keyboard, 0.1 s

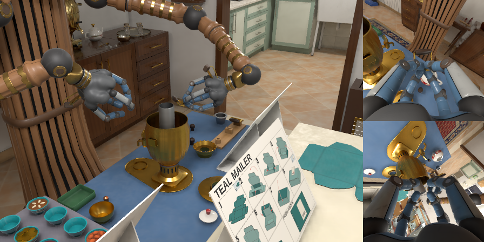R -206 467 1063, 50 69 52, 38 -71 59, 34, tips 0 -27 179, 26 0 179, 0 26 179, -26 0 179. L 11 572 1329, -88 44 14, -31 -79 53, 5, tips 0 15 176, 9 2 175, 0 -9 175, -13 -1 177. Base. Camera 1504, -1 45 89, 100 2 0

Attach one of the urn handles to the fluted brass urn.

R> d8 w23 q2 l4 x1 L> a9 r7 s1 k1 q4 j2 x5
